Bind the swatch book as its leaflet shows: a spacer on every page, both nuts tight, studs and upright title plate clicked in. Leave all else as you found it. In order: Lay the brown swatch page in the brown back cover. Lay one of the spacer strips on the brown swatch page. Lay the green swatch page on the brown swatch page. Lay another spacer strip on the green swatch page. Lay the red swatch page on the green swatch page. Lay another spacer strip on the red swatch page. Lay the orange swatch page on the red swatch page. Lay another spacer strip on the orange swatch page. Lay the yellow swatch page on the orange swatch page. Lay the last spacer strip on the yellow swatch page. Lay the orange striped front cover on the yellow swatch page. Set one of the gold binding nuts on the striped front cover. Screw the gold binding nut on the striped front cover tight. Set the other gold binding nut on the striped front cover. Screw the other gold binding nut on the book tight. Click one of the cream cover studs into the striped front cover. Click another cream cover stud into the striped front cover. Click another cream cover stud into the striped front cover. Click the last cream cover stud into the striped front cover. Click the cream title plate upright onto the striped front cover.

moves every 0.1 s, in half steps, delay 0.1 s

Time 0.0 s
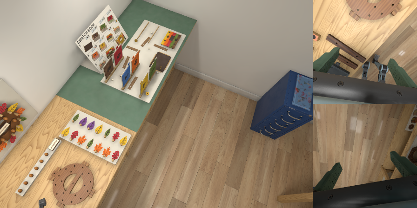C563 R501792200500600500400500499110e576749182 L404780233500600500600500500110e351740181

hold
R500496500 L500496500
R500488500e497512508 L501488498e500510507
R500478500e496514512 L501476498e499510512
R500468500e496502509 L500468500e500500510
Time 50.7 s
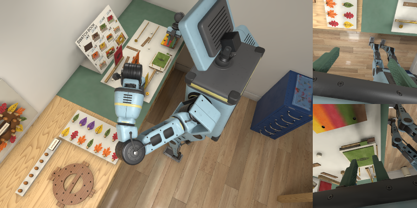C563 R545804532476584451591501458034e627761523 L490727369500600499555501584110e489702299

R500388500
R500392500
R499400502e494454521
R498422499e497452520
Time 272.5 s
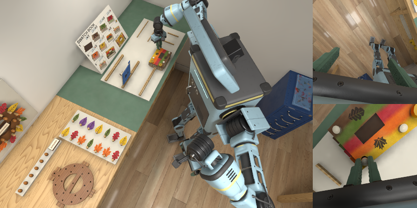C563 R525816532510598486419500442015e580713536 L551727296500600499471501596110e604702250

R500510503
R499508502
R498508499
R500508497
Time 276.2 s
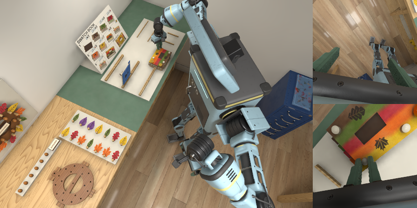C563 R525817532510599486419500442015e579713536 L551727296500600499471501596110e604702250

R500510500
R500512500
R500514500
R500518500
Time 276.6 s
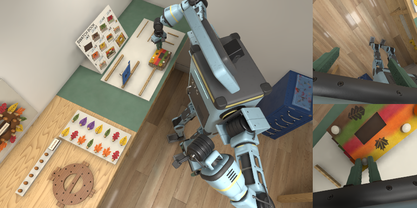C563 R525818533510599486419500442015e579713536 L551727295500600499471501596110e604702250

hold
hold
hold
hold
R500504500
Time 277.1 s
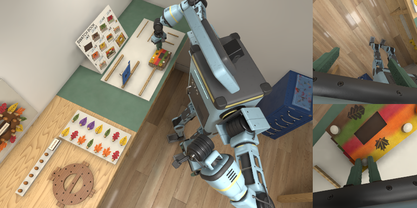C563 R525819533510599486419500442015e578714536 L551727295500600499471501596110e604702250

R500500500
hold
hold
hold
R500500500500500500510
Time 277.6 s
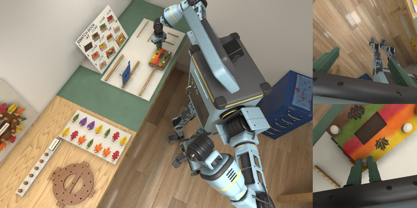C563 R525819533510599486419500442015e578713536 L551727296500600499471501596110e604702250

hold
hold
hold
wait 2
R497484500508500503500e517496498
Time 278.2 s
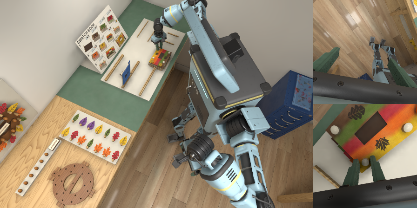C563 R525819533510599486419500442025e578713536 L551727296500600499471501596110e604702250

R496470499514500508500
R496476499511500508500
hold
hold
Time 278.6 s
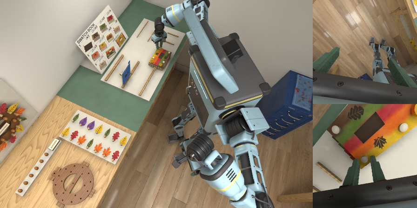C563 R525814533506600493419500442025e582712535 L551727296500600499471501596110e604703250

hold
hold
R502500501500500500475
hold
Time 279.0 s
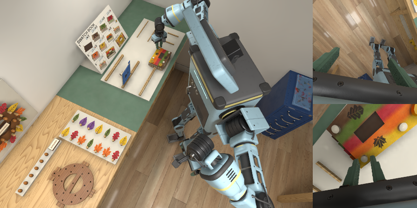C563 R525815533505600493419500442025e582711535 L551727296500600499471501596110e604703250

R500500500
hold
hold
R500508500
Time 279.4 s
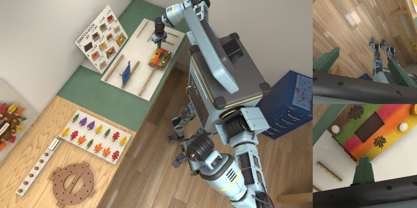C563 R525815533505600493419500442000e582711535 L551727296500600499471501596110e604703250

R501514498
R502516501
R502514501
R502520501
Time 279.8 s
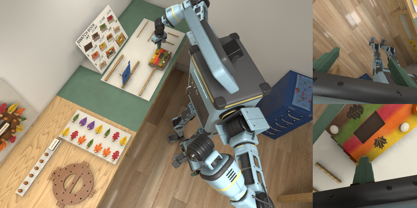C563 R525816533505600493419500442000e581712535 L551727296500600499471501596110e604703250

R502526501
hold
R502524501
R502514501
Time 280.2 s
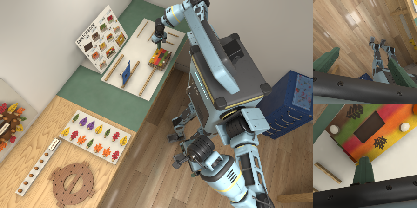C563 R525816533505600493419500442000e581712535 L551727295500600500471500596110e604703250

R502504501
R502502501
hold
hold
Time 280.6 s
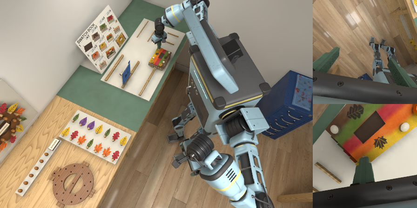C563 R525816533505600493419500442000e581712535 L551727296500600499471501596110e604703250

hold
R489484492497500498540
R472468481496498495540
R442472461492494491540e452516504
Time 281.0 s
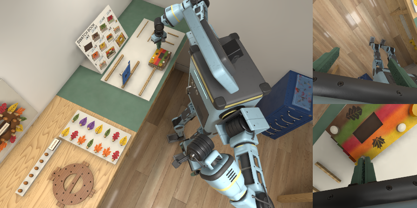C563 R522813531507599491419501441018e580711535 L551727296500600499471501596110e604703250

R414488445488490486540e412532504
R397496434485488484540e390536497
R395498433484488485528
R398498433484488485500
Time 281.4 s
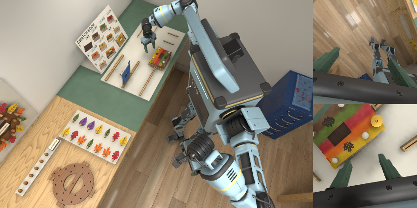C563 R505811520517597483424502436068e565717536 L551727296500600499471501596110e604702250

R398496433485488486500
R398498433485490486500
R399498434484490485500
R400498430484490488500
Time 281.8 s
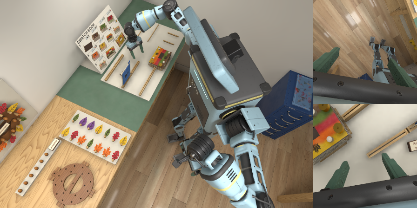C563 R483810505529592474429502429075e538723528 L551727296500600499471501596110e604703250

R404502425486492489500
R416512416490494493500e402530411
R432522414495496496500
R454530428
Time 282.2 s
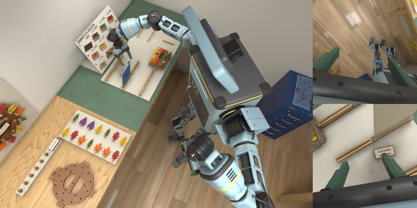C563 R463811488537587467434500425075e515730511 L551727296500600499471501596110e604703250

R477538450500500500500
R491524476
R498508493
hold
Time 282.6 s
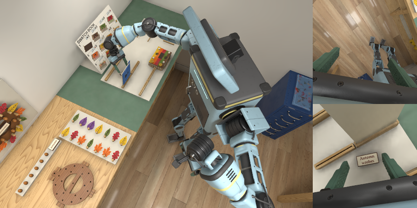C563 R459817479538586467434500425075e507735500 L551727296500600499471501596110e604703250

hold
R501518496
R503534492
R504538491
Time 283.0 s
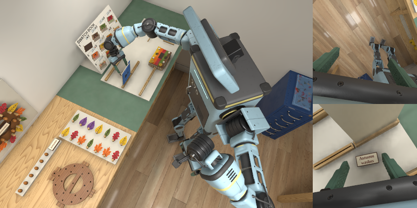C563 R459819478538587467434500425075e507736500 L551727296500600499471501596110e604702250

R502530494
R501524498
R500518500
R500512500
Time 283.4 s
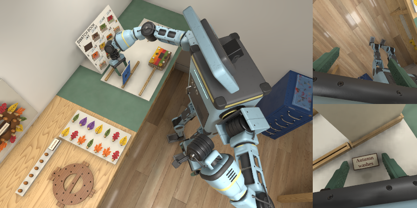C563 R459825477538587467434500425075e506741496 L551727296500600499471501596110e604702250

hold
hold
hold
R500500500500500500460
R500500500500500500460
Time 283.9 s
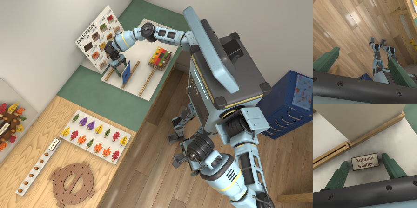C563 R459826477538587467434500425073e506741496 L551727296500600499471501596110e604702250

R500500500500500500460
R500500500500500500460
R500500500500500500490
R500500500500500500490
R500500500500500500490
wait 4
R499472502
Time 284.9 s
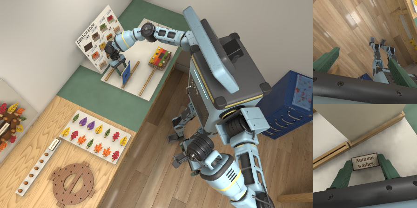C563 R459826477538587467434500425059e506741496 L551727296500600499471501596110e604702250

R501442508
R507426533e519450547
R520432560499496502500e530452553
R538452576497478510500
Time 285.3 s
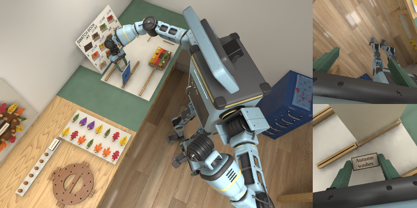C563 R460814482537587467434500425059e509734502 L551727296500600499471501596110e604702250

R557472578494456521500
R561490561491436528500
R554496541489426534500
R549498527489422537500
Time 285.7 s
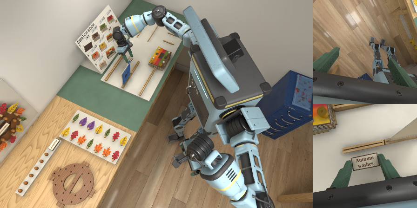C563 R471809496532592476467487407059e522727517 L551727296500600499471501596110e604702250

R548498523492422537500
R547500521495420534500
R547500521494418531500
R547498521498418529500
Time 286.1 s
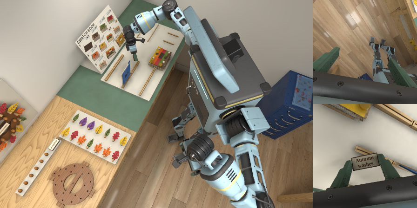C563 R482809501517597486529481406059e538723528 L551727296500600499471501596110e604702250

R546496522502418527500
R544496521506416525500e570486523
R544498521510416523500e571490519
R546496519513418522500
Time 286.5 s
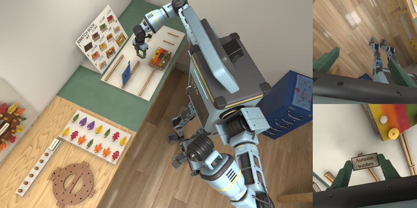C563 R492808506503600495581495441059e553719533 L551727296500600499471501596110e604702250

R547496521514418521500
R550498520518418519500
R552498517521418518500
R557500518525418516500e573474500
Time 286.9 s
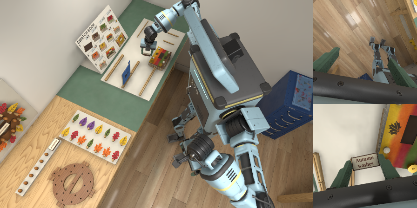C563 R504808511485599506599515507059e572713536 L551727296500600499471501596110e604702250

R560502517529420515500e568472496
R564504515533420513500e563468493
R568506513537422511500e561470489
R565506514537426511500e562476487
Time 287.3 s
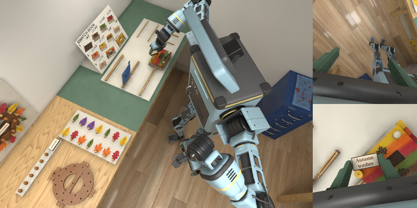C563 R516809514471594515580516558059e583708535 L551727296500600499471501596110e604702250

R563508513536430512500
R548514509528448509500
R532520504518466506500
R513514502510482503500
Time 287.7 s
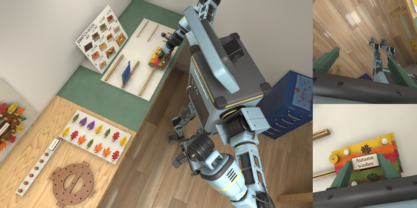C563 R528811516456588520545502589059e595705532 L551727296500600499471501596110e604702250

hold
R499500502500500500500
hold
hold
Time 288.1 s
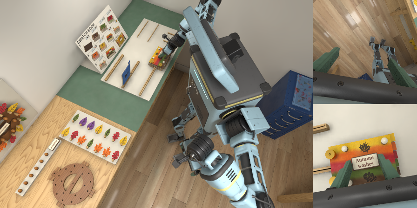C563 R529813517454587520540500591059e597706532 L551727296500600499471501596110e604702250

R502514501500504500500
R503526502501506498500
R500522503
R500510500
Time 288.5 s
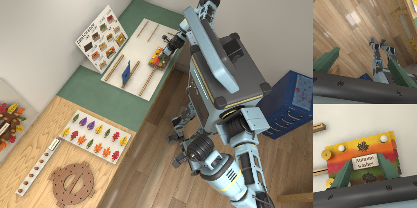C563 R529816517455587522543499590059e596709533 L551727296500600499471501596110e604702250

R498504499
R498502499
R500502497
R502502497
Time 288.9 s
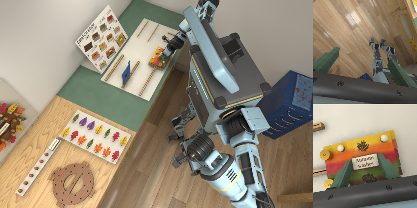C563 R529817517455587522543499590059e595710533 L551727296500600499471501596110e604702250

R504502501e512504497
R505502504e512504497
R502502504e501502498
R498502503e496500502
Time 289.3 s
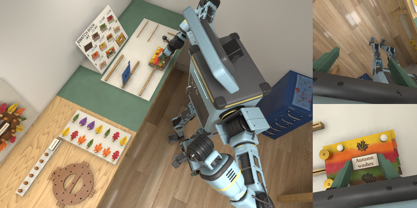C563 R529817517455587522543499590059e596710533 L551727296500600499471501596110e604703250

R498506503e494504501
R498510499e496510502
R500514500e496510502
R500514500e499510502
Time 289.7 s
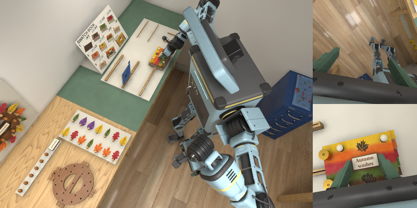C563 R529817517455586523543498590059e596711533 L551727295500600499471501596110e604702250

Re497508500
hold
hold
R500504500
R500498500
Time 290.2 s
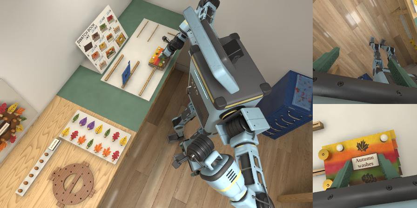C563 R529817517455586523543498590059e596711533 L551727295500600499471501596110e604703250

hold
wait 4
R500502500
hold
hold
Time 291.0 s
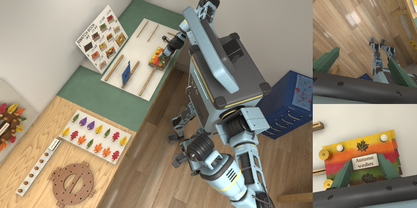C563 R529817517455587522543499590059e596711533 L551727296500600499471501596110e604703250

R500502500500500500510
hold
hold
hold
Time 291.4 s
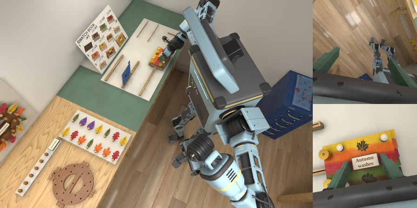C563 R529817517455587522543499590069e596711533 L551727296500600499471501596110e604703250

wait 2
R500498500
hold
R500498500
hold
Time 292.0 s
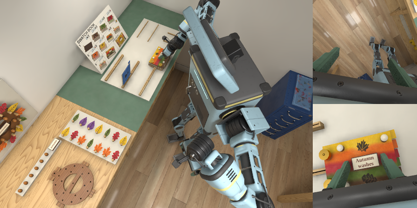C563 R529817517455587522543499590069e596711533 L551727296500600499471501596110e604703250

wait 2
R500500500500500500460
R500500500500500500460
R500500500500500500460
R500500500500500500490
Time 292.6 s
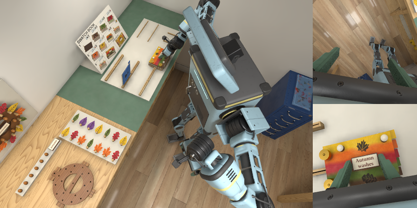C563 R529817517455587522543499590059e596710533 L551727296500600499471501596110e604703250

R500500500500500500490
R500500500500500500490
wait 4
R500496500
R500494500
hold
hold
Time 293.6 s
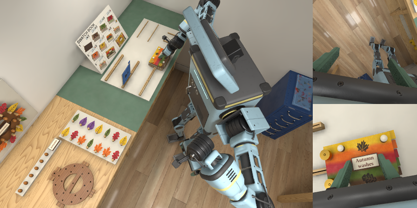C563 R529816517455587522543499590059e596710533 L551727296500600499471501596110e604703250

R500502500
R500506500
R500510500
R500512500
R502514501
